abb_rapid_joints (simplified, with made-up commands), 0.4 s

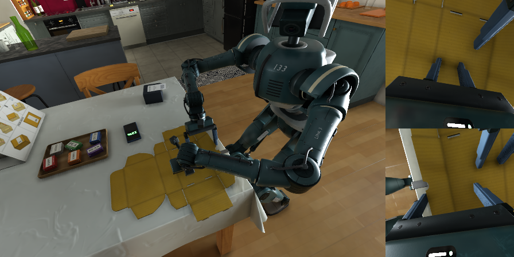R joints 81 19 -86 96 85 -71 -15, 438 51 796, 3 35 -94, 100 2 4, 110. L joints 73 35 -74 77 97 -74 -53, 544 109 778, 0 -48 -88, -100 1 -1, 40. Torso joints 253. Base. Camera 625 580 1392, -21 -73 -66, -93 35 -9
T_ROB_R: MoveAbsJ [81.0,18.8,-86.1,96.0,84.9,-71.4,-15.3], v10, fine, tool0;
T_ROB_R: g_MoveTo 110.0;
T_ROB_L: MoveAbsJ [72.5,34.7,-74.5,77.3,97.3,-73.8,-53.4], v10, fine, tool0;
T_ROB_L: g_MoveTo 39.9;
Set_torso [253.5];
Set_base [0.0,0.0,0.0];

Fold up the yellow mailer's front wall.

T_ROB_R: MoveAbsJ [82.2,18.5,-84.8,93.8,85.7,-72.3,-16.1], v50, fine, tool0;
T_ROB_L: MoveAbsJ [71.4,34.2,-75.4,76.8,96.6,-73.1,-54.0], v30, fine, tool0;
T_ROB_L: g_MoveTo 40.4;
Set_torso [252.5];
Set_base [-0.1,-0.1,0.0];
